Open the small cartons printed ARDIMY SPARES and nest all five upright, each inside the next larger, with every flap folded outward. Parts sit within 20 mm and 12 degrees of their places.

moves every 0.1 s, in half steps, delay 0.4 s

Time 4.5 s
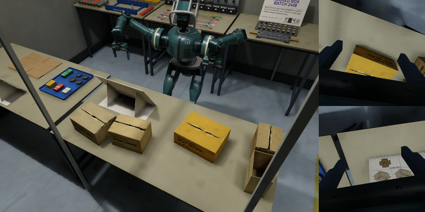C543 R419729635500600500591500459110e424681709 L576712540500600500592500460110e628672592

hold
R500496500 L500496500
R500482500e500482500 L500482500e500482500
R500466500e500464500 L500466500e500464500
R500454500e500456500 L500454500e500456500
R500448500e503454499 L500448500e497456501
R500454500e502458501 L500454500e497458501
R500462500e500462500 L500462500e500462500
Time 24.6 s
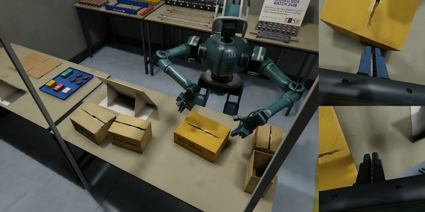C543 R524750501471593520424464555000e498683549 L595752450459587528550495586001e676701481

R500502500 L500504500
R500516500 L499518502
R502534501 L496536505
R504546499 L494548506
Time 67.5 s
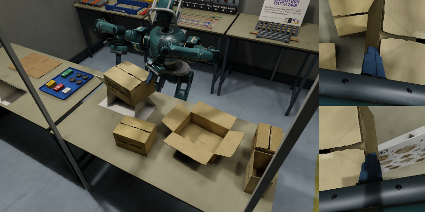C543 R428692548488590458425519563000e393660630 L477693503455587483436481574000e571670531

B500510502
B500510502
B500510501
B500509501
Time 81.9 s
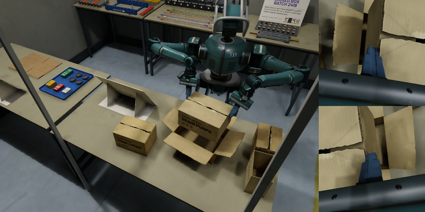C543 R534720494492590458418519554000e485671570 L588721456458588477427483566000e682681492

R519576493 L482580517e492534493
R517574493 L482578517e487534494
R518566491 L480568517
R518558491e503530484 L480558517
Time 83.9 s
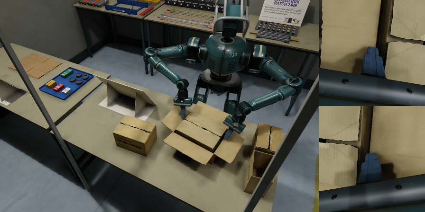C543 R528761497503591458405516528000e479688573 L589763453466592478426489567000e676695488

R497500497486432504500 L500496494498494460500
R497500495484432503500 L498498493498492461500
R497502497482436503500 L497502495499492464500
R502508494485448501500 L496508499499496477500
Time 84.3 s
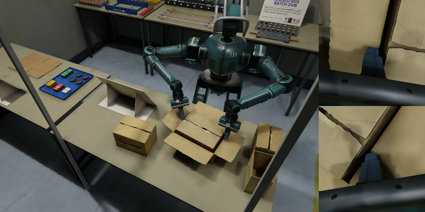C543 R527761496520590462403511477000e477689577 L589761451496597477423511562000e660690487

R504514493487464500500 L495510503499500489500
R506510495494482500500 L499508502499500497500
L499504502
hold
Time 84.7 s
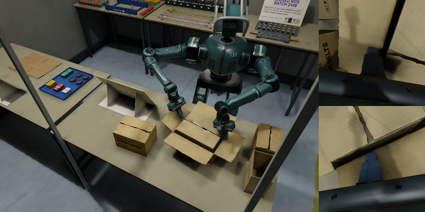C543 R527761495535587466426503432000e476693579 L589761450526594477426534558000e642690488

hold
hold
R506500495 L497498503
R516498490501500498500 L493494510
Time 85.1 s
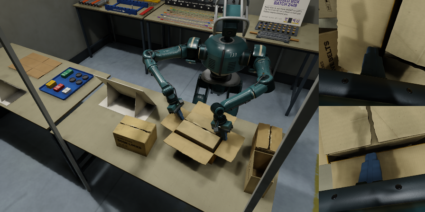C543 R527763494541585468439499421000e476696578 L588762450530593477427538557000e639691489

R518498489 L490492512
R513498493 L491496510
L489500509501500503500
R506498495 L492500506
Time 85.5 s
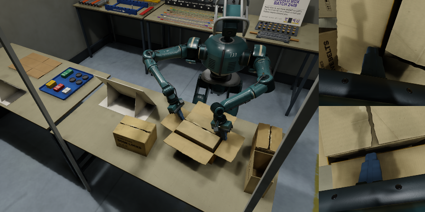C543 R528762494541585468439499421000e476696578 L588762451530593477427538557000e639691489

R506498495 L494498505
R505498497 L494494505
R505496497 L494490505
L494488505
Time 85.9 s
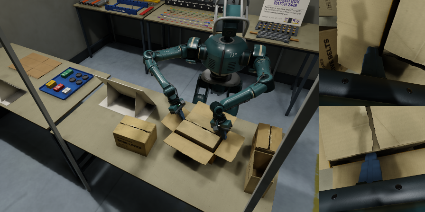C543 R529762493541586468438500421000e477696576 L587761452530592477427538556000e639690489

R503496497 L496486505
R503496497 L496488505
R505494497 L494490505
R505492497 L494494505
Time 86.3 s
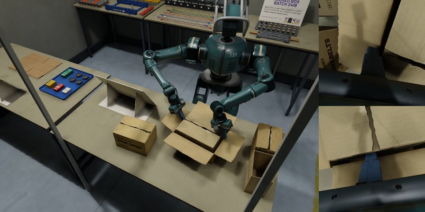C543 R529762493541586468439500421000e477696576 L587760452530593477427538556000e639689489

R505492497 L496496505
R506492495
R503494497 L500496500
R504494495
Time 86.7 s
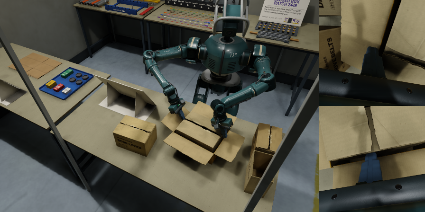C543 R529762493541586468439500421000e477696576 L587757452530593477427538557000e640688489

R503494497 L500498500
R503496499
hold
hold
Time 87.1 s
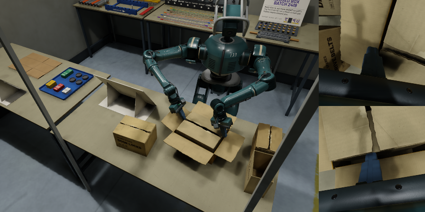C543 R530760493541585468439500421000e477695576 L587757452529593477427537557000e640688489

R500502500 L506500495
L511500491504504501500
L514502488517526507500
L512506489531550514500
R503498499 L506506494536562520500
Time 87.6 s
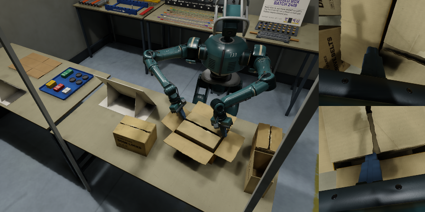C543 R531759492541585468439500421000e477695576 L587757452529593477427537557000e640688489

R504496499 L501504498532566525500
R506494500 L496504499529566528500
R506494500 L496506501524566529500
R505496497500502500500 L496506501521566532500
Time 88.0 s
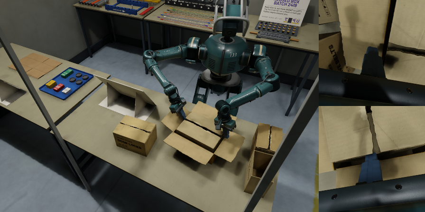C543 R531760492541585468439500421000e477695576 L590757450520597484438525574000e646689488

R505496497 L496504501518564535500
L496504501513564538500
L495504503508564542500
L494506505504562545500
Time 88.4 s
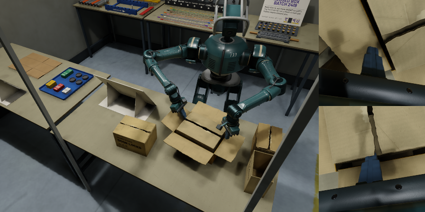C543 R532759492541585468439500421000e477695575 L589758450497600502481497598000e656694486

L492504506503556543500
L484502510502540532500
R499498502502500501500 L478498516500522519500
R501482504503500499500 L486484519500510506500
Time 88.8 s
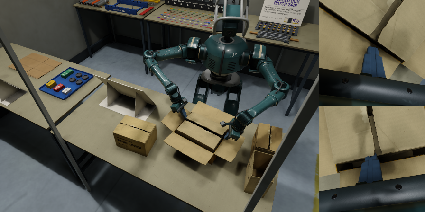C543 R532758492541585467438500422000e478694575 L588759451474594520532489594000e661702486

R506466508505500497500 L496466520502502501500
R512452514509500492500 L505452523508500494500
R519446519514500490500 L513446525514500490500
R523452526514500490500 L516448528514500488500
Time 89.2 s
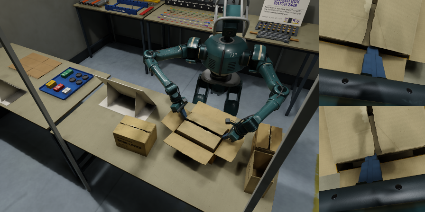C543 R532758492541585468438500422000e478694575 L585760453459586532561499579000e662708487

R526458529512500489500 L521456532514500488500
R525468533514500490500 L527464534514500490500
R528474536513500492500e501496503 L530472537513500492500e525482502
R532486537514500490500e497494510 L532484539514500490500
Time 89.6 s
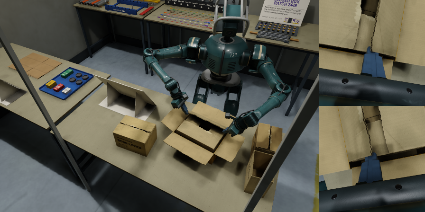C543 R535748495545585474438509422000e477691576 L586750458463585537562493578000e663704486

R534498538514500488500e498496506 L530496543514502488500
R538506533514500490500 L525504546514502490500
R542510528511498491500 L518510548511500491500
R544520527506498494500 L516520549508500494500
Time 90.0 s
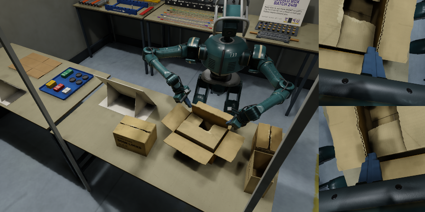C543 R541741502551584482439521423000e477690578 L591742465469583546560480577000e667700487

R539534529 L517532547
R534546532 L522546543503500499500
R530556532 L526558536
R523560528 L523562528
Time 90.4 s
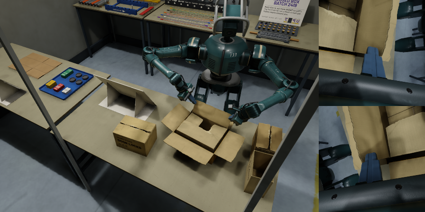C543 R549741510558581490442533426000e477690577 L597742475476581554559468574000e673700488

R516552522 L517552520
R507504511e499494502 L509506511
R499456502500502500500e499474508 L503458503498498499500
R490432499501506503500 L492434498495492496500
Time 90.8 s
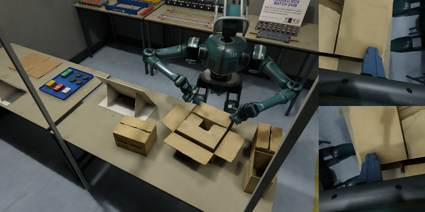C543 R557751516559580491442534426000e477693577 L601752485477580555558466574000e680705490

R475432494503512505500 L482436498492484491500
R442452484503526511500 L464460495485464483500
R412474474503542518500 L449486490476446478500
R398484472502550520500 L440500489473438481500
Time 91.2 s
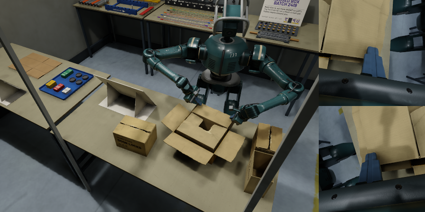C543 R559753519559580490442534426000e477692577 L604754488477580555558466574000e684705491

R396486471498554518500 L440504489473434485500e473462493
R396486471495554515500 L440504489476432490500e468462494
R396486471494552513500 L440504489476432497500e464466495
R402488473493550510500 L440504489476432503500e453468496
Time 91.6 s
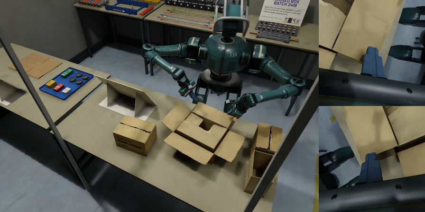C543 R547742516549585481426530440000e475687585 L596745486475589538532471590000e681698490

R412486474489546507500 L442502490475432507500
R431490480490536505500 L442504490477432512500
R452494487493524502500 L442504490477434518500
R475496492496512501500 L449504490479444521500
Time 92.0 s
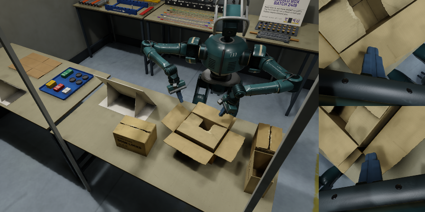C543 R524739510528589463405520475000e474687596 L583746484471595505481489598000e674690488

R492498498497504501500 L461502492484456518500
L478502495492474512500
hold
L500500500
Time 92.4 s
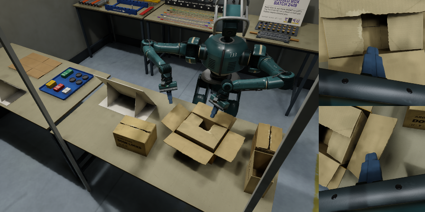C543 R508736506513587452401516501000e473688601 L570747481468591472436501577000e661685488

hold
L499504497500498500500
L494520492
L488538484500496500500
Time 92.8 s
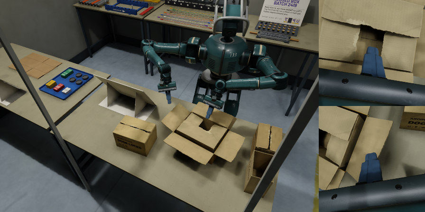C543 R507736505512586451401515503000e473688602 L564747480467585459422500562000e654685487

L482550477
L481554475
L481552475
L481546475500500500500e477524501
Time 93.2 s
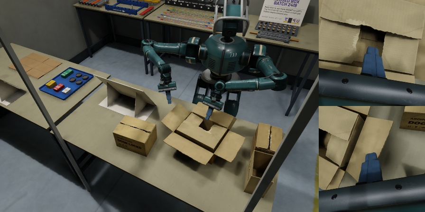C543 R507736505512586451401515503000e473688602 L563750479468585459421500561000e654686487

L481530475
L483508476
L486480483
L490456486
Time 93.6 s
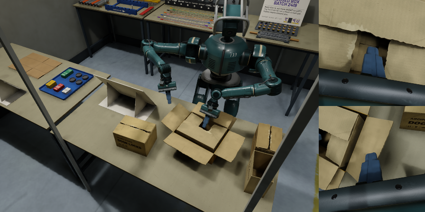C543 R507736505512586451401515503000e473688602 L559762473469585458420500560000e649694487

L491444482
L491442474
L491442462
L490448451
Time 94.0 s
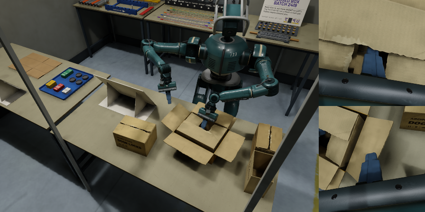C543 R507736505512586451401515503000e473688602 L556761469469585458420500560000e645695487

L487458441497500503500
L485468434494500505500
L484482430492500506500
L483494429492500506500
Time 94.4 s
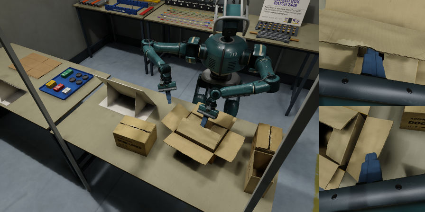C543 R507736505512586451401515503000e473688602 L554748462469585458420500560000e645690488

L484508430492500506500
L484520430492500506500
L486530433492500506500
L488536438491500508500
